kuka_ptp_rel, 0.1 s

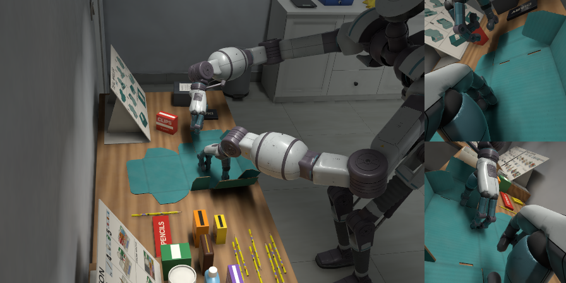R joints 80 44 -56 84 98 -56 -44, 801 -158 78, 6 20 -98, 38 90 21, 23, tips 25 28 134, 25 89 135, 8 54 93. L joints 93 37 -82 87 86 -48 -22, 779 50 22, 1 -1 -100, -41 91 -1, 86, tips 21 -3 152, 29 -109 154, 5 -109 153. Torso joints 451. Base. Camera 1208 1431 1147, -23 -79 -56, -97 24 7

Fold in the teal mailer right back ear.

R: PTP_REL {A1 1.14, A2 -1.56, A3 -0.84, A4 -4.03, A5 -0.01, A6 -0.79, A7 -0.64}
R: GRIP(22.7)
L: PTP_REL {A1 0.09, A2 0.04, A3 0.02, A4 0.08, A5 -0.02, A6 -0.04, A7 0.06}
L: GRIP(83.5)
